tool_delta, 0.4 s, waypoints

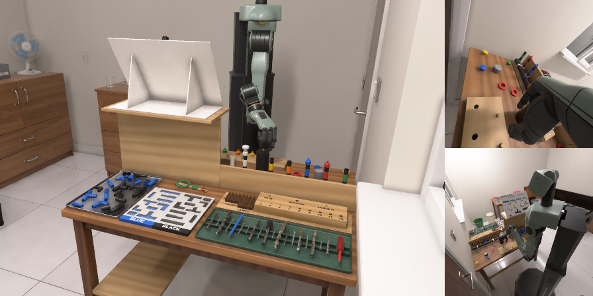R 210 540 1477, 1 100 -1, 50 -1 -86, 23, tips 19 27 148, 20 86 150, 8 52 89, -13 49 79. Base. Camera 642, 1 35 94, 100 -2 0

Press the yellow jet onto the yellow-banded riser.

R502394540502500490499t500500500i500499500m500500500r500500500 B500500500
